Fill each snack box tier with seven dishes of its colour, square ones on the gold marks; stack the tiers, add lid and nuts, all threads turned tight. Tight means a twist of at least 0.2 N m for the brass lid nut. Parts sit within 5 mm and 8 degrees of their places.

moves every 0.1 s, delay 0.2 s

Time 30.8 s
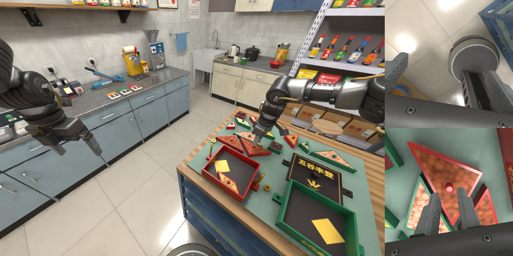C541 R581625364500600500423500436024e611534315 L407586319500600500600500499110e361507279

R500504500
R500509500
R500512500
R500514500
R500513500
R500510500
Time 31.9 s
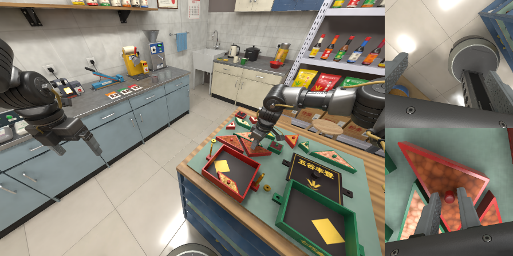C541 R581633364500600500423500436024e610539316 L407586319500600500600500499110e361507279

hold
hold
hold
hold
R500493499
R499485499
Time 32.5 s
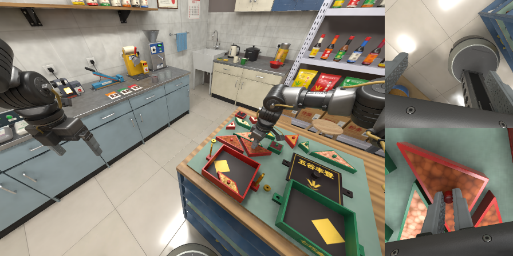C541 R581633364500600500423500436013e610539316 L407586319500600500600500499110e361507279

R498473498
R494466496e499476494
R485469489
R474478481
R464489474
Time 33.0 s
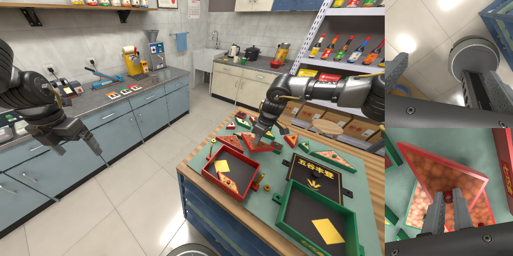C541 R579621362500600500423500436013e610532314 L407586319500600500600500499110e361507278

R458496469
R457500468
R461501471
R471503478
R482505487
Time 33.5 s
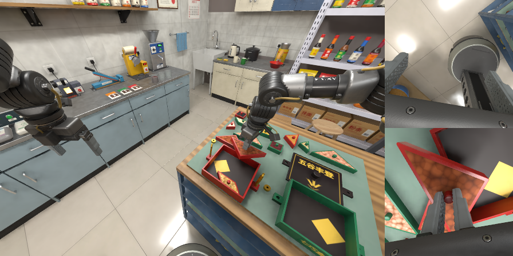C541 R559617348500600500423501436013e607528315 L407586319500600500600500499110e361507278

R492505494
R498502498
hold
R500499500500501500500
hold
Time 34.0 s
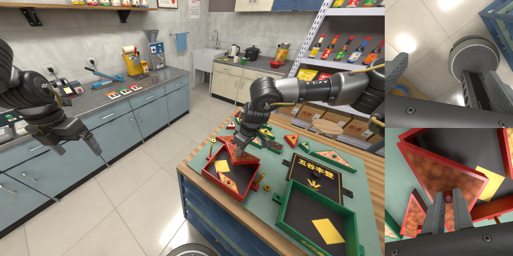C541 R552619343500600500423500436013e603529317 L407586319500600500600500499110e361507278

hold
hold
R500502499
R500504499
R500507500
R500509500
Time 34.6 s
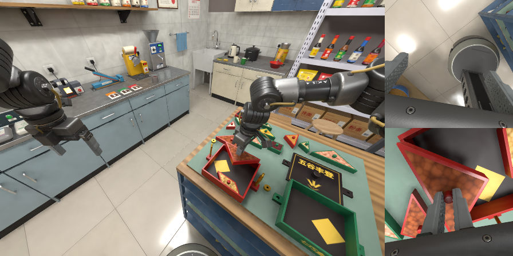C541 R552619343500600500423500437013e603529317 L407586319500600500600500499110e361507278

R500510500
R500510500e499504502
R501510501e499504502
R501511500e499506502
R500511500
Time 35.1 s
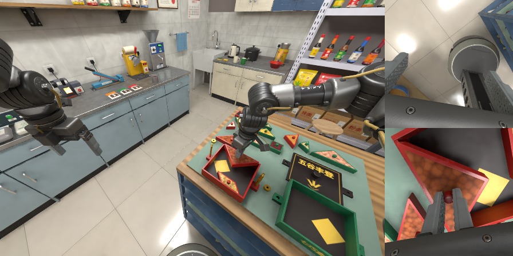C541 R552624343500600500423500437013e603532318 L407586319500600500600500499110e361507278

R500511500
R500509500
R500507500
R500504500
R500503499
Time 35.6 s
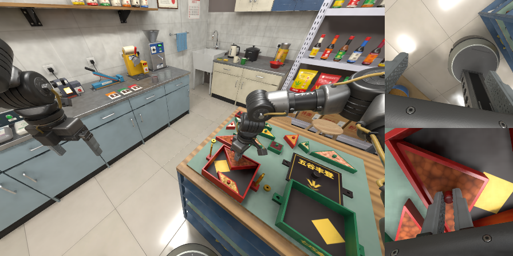C541 R552629343500600500423500437013e602536320 L407586319500600500600500499110e361507278

hold
hold
hold
R500500500500500500511
hold
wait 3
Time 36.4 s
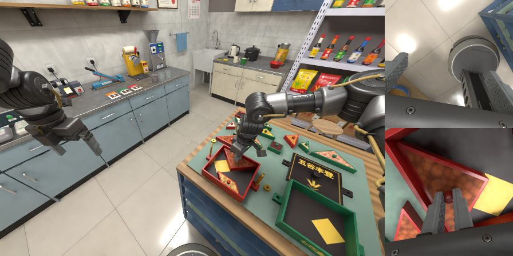C541 R552631343500600500423500437013e602537320 L407586319500600500600500499110e361507279

hold
hold
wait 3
R500494500
R501488500501500501500
R504482502
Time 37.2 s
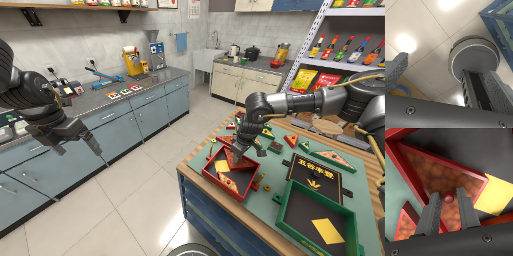C541 R552631343500600500423500437024e602537320 L407586319500600500600500499110e361507278

R508481504501500501500
R519487508502500502500
R532494513503500502500
R544499518503500503500
R551500521503500503500e533501478
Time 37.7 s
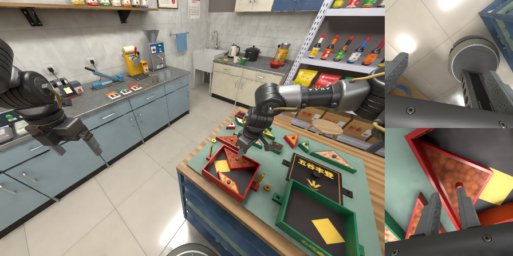C541 R558624346498600503423500437024e608533316 L407586319500600500600500499110e362507279

R554500522504501503500
R553499522505501503500
R553500522504500503500
R553500523504500503500
R553500523504501503500
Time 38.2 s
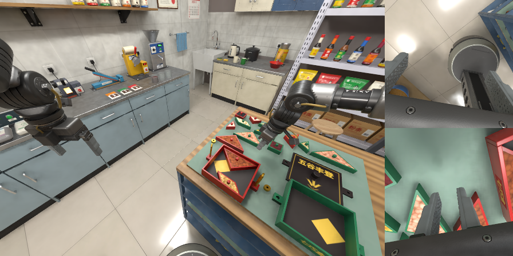C541 R585623357492599509422500437024e624534305 L407586319500600500600500499110e361507279

R553500522505501503500
R553500522505500503500
R553499522504500502500
R553499522504500502500
R552500522503501502500
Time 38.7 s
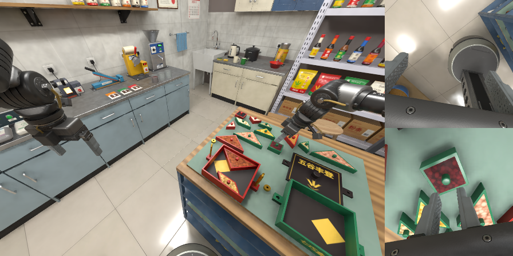C541 R614623369486598517422499437024e632539298 L407586319500600500600500499110e361507279

R549500521502501501500
R542501518502500501500
R530502513
R518503509
R509502505501501499500
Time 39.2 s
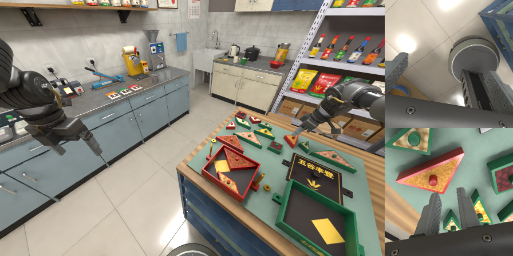C541 R639623378482596521422499438024e626543305 L407586319500600500600500499110e361507278

hold
hold
R500500499500500500500
hold
R499500500
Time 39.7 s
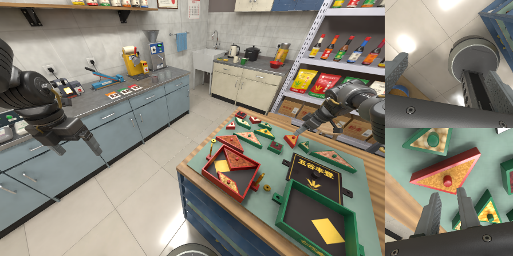C541 R643624380483596522421500438024e622547309 L407586319500600500600500499110e361507279

hold
hold
R500502500
R500505500
R500509500
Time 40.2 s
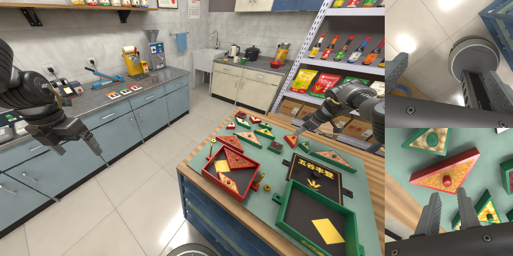C541 R643624380483596522422500438024e622546309 L407586319500600500600500499110e361507279

R500512500
R500513500
R500513500
R500510500
R500506500
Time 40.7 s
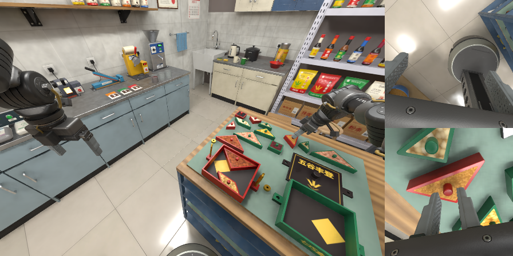C541 R643630380483596522422500438024e622550309 L407586319500600500600500499110e361507278

hold
R500500500
R500500500500500500476
hold
hold
hold
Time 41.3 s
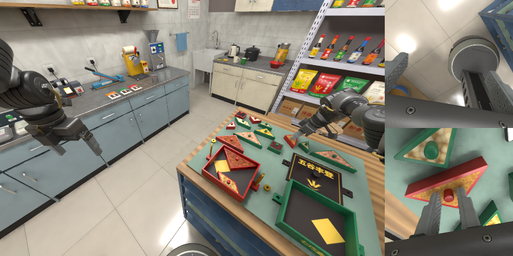C541 R643632380483596522422500438023e622552310 L407586319500600500600500499110e361507279

hold
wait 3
R499494499
R497486498
R489475495500498500500
R478468490500496500500
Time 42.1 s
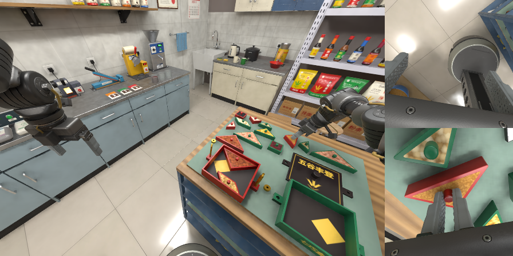C541 R642632380483596522422500438012e622551309 L407586319500600500600500499110e361507278

R464469484500493500500
R454476479499491500500
R449486478499490501500
R446494478500489501500
R445499477500489501500
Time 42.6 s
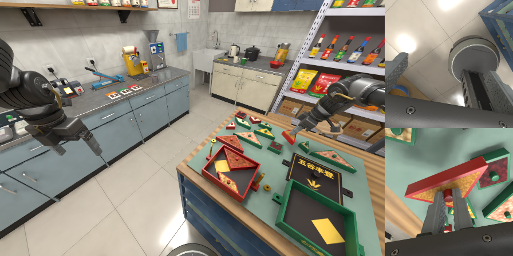C541 R628618375482596520427501431012e631538300 L407586319500600500600500499110e361507279

R445501476499489501500
R445501476499489501500
R445500477499489500500
R445500477499490500500
R445501477499490501500
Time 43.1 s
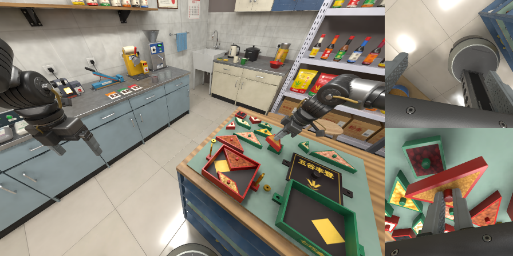C541 R600616363478596516442501418012e635537294 L407586319500600500600500499110e361507279

R445501476500489501500
R446500476500489501500e484495515
R446500477499490501500e480493518
R446500478499490500500
R446500477499489500500
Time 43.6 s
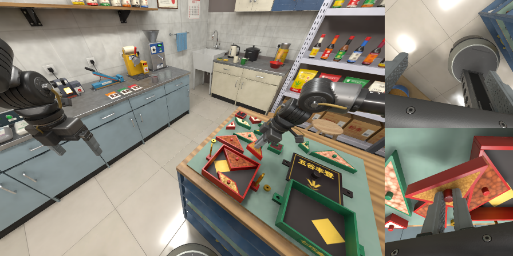C541 R570616351475596512459501409012e630535299 L407586319500600500600500499110e361507278

R446500477500489501500
R446500477500490501500
R447500477500490500500
R451500479500490500500e463493521
R457501481500491501500
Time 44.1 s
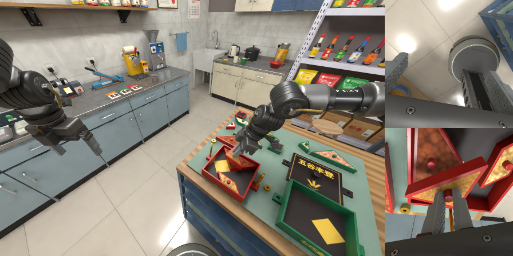C541 R545616340473596507476500403012e615533311 L407586319500600500600500499110e361507278

R469503486500494501500
R481505491500497500500
R492504496
R498502499500499500500
hold
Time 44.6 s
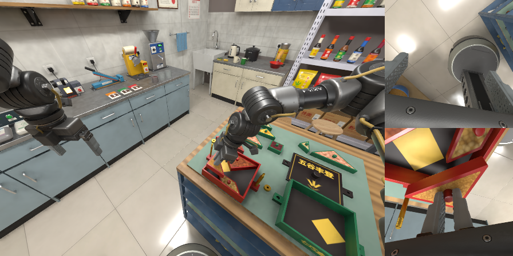C541 R523617331472596503490500400012e599532320 L407586319500600500600500499110e362507278

hold
hold
R501502500
R501504500
R501507500
R500509500
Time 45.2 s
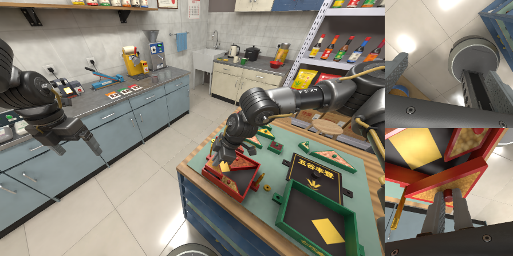C541 R521619330473596503491500400012e598533321 L407586319500600500600500499110e361507279

R498510499
R496510499
R497511500
R499511500
R500511499
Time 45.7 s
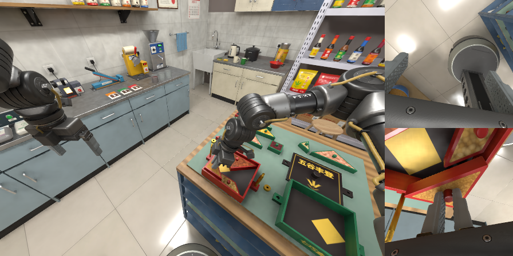C541 R521623330473596503491500400012e597536322 L407586319500600500600500499110e361507278

R501511499
R501509500
R500508500
R500505500
R500503500
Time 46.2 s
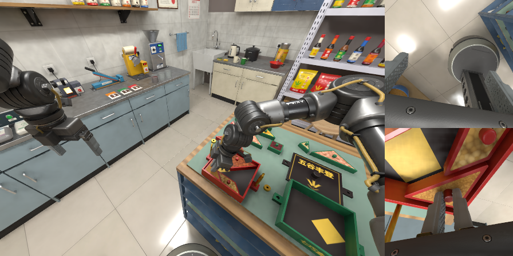C541 R520629330473596503491500400012e597541323 L407586319500600500600500499110e361507278

hold
hold
R500500500500500500512
hold
hold
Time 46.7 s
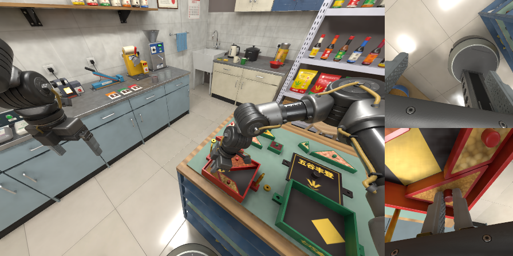C541 R520631330473596503491500400012e597542323 L407586319500600500600500499110e361507279

hold
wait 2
R500494500
R500487500500500501500
R502481504500501502500
R505481509500502503500
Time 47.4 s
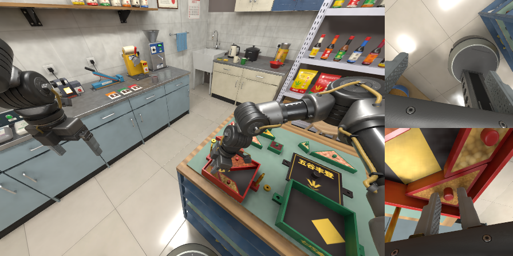C541 R520630330473596503491500400024e597542323 L407586319500600500600500499110e361507278

R511487521500506503500e515493492
R516495534500509504500e517500492
R522499545501511505500e520506491
R525500552501513505500e519508492
R527500554502513505500e516508493
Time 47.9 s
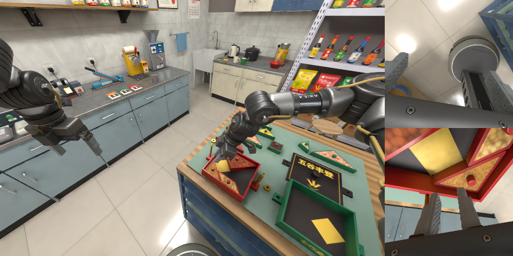C541 R525623339468595505483500401024e603538320 L407586319500600500600500499110e361507279

R527500554502514505500
R527499555502514505500
R526499555503514505500
R527499555504514505500
R527500555504514505500
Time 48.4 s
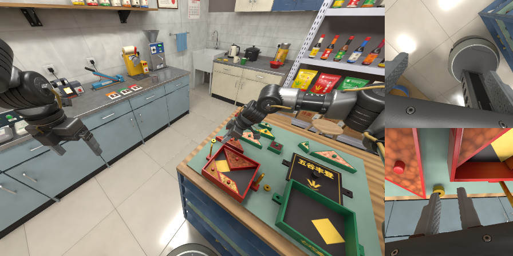C541 R540623370461591517458499409024e610543317 L407586319500600500600500499110e361507279

R527500555503514504500
R526499555503514503500
R525499552503513503500
R522500545503511502500
R516502533502509501500
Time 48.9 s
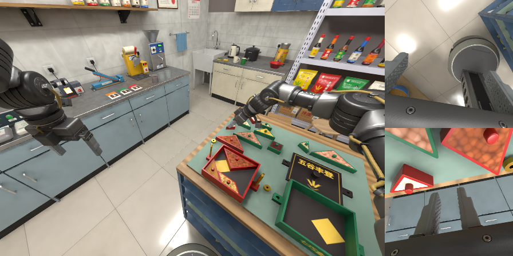C541 R554622397460587531438499422024e606548320 L407586319500600500600500499110e361507279

R509504521501506500500
R504503510
hold
hold
hold
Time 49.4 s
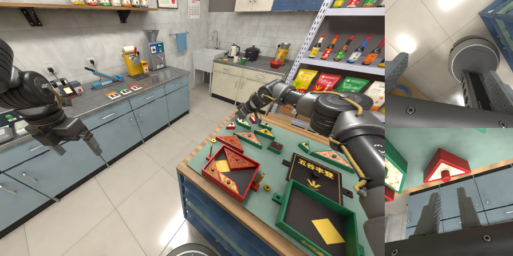C541 R562624412463585538428500431024e597551324 L407586319500600500600500499110e361507278

hold
R500502500
R500504500
R500508500
R500512500
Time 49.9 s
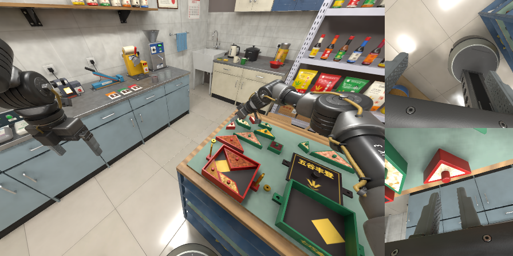C541 R562624412463585538428500431024e597552324 L407586319500600500600500499110e361507279

R500514500
R500513500
R500510500
R500506500
R500502500
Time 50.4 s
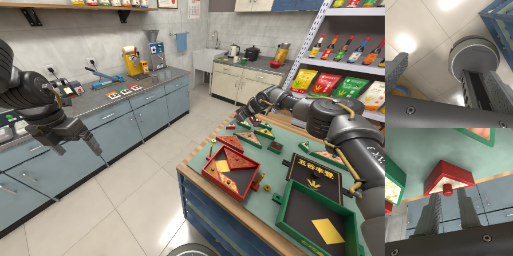C541 R562630412463585538428500431024e596555324 L407586319500600500600500499110e361507278

hold
R500500500500499500476
hold
hold
hold
